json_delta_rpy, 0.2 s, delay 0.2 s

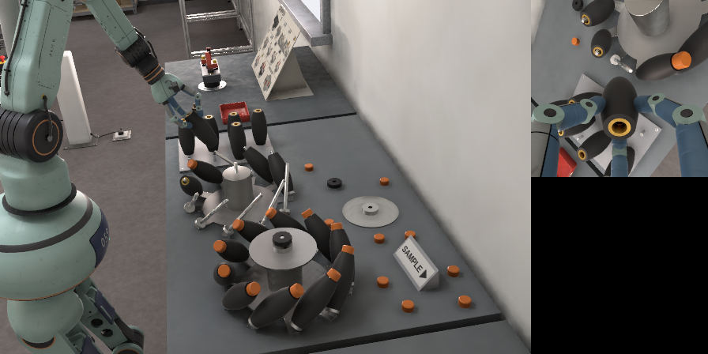R 332 344 207, 53 -8 -84, -85 -1 -53, 36, tips 0 -26 146, 23 13 146, -23 13 146. Base. Camera 466 -1203 895, 3 86 -51, 99 -8 -7

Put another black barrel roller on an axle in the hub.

{"arm": {"position": {"x": -10.1, "y": -14.0, "z": -2.7}, "rotation": {"roll": -2.5, "pitch": -3.3, "yaw": 7.1}, "grip": 0.15}}
